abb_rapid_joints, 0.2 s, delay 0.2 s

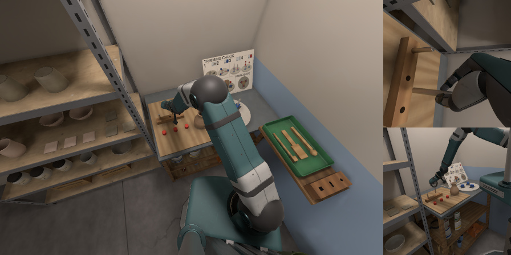R joints -40 51 96 -17 -49, 579 418 142, 56 -12 -82, 22 98 0, 0, tips 16 35 124, 16 57 125, 7 44 67. Torso joints 732. Camera 7 185 869, 52 9 -85, 17 -99 0
MoveAbsJ [-40.1,51.1,96.1,-16.5,-49.3], vmax, fine, tool0;
g_MoveTo 0.3;
Set_thumb [15.7,35.0,123.9];
Set_index [15.9,57.1,125.5];
Set_middle [6.5,43.6,67.5];
Set_torso [731.8];

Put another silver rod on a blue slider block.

MoveAbsJ [-32.0,44.7,103.4,-17.3,-49.6], vmax, fine, tool0;
g_MoveTo 0.0;
Set_thumb [16.4,42.1,121.8];
Set_index [17.0,49.8,123.2];
Set_middle [6.5,43.6,63.8];
